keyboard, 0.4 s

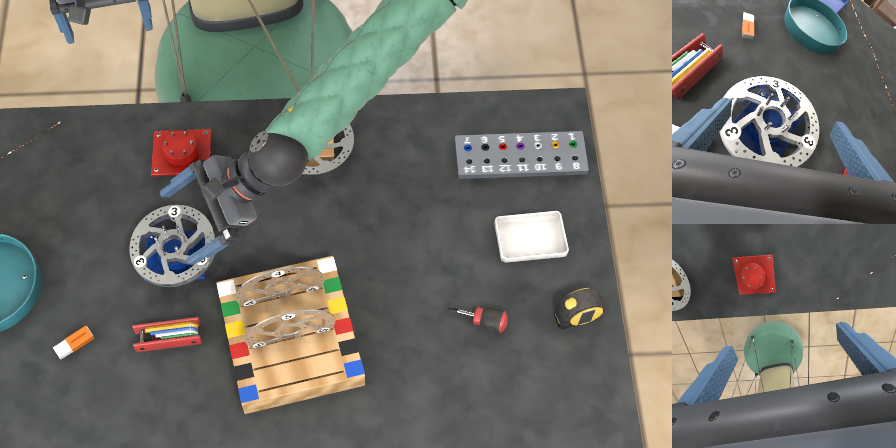R -390 1308 1057, 0 100 0, -98 0 -18, 110. L -289 1499 816, -77 60 -21, -39 -18 90, 110. Camera 2391, -3 88 48, 100 3 0

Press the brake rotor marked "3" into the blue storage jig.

L> a8 f22 s4 k7 e3 l5
